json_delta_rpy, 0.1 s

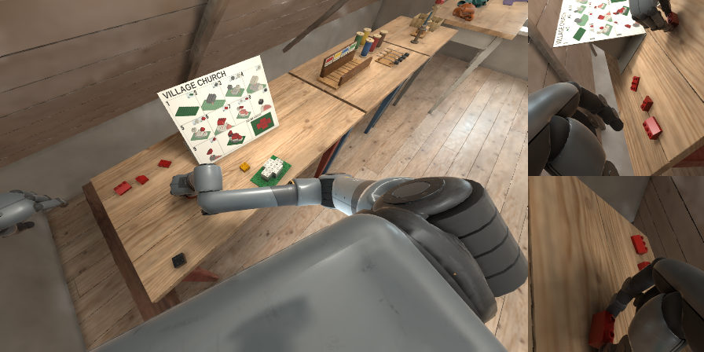R 500 88 22, 34 -5 -94, 43 90 10, 13, tips 14 25 123, 25 65 124, 6 44 71, -13 41 63. L 492 399 182, 49 20 -85, -46 88 -6, 37, tips 17 -10 124, 27 -83 125, 6 -44 75, -13 -40 67. Camera 113 -30 602, 49 -23 -84, -43 -90 0

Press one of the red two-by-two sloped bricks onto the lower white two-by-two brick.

{"right": {"position": {"x": -0.4, "y": -0.9, "z": 8.0}, "rotation": {"roll": 0.4, "pitch": -0.2, "yaw": -0.5}, "grip": 0.00, "index": {"index_x": -0.1, "index_y": -1.2, "index_z": -0.6}, "middle": {"middle_x": 0.0, "middle_y": 0.1, "middle_z": -1.7}, "ring": {"ring_x": 0.0, "ring_y": 0.0, "ring_z": -1.7}}}
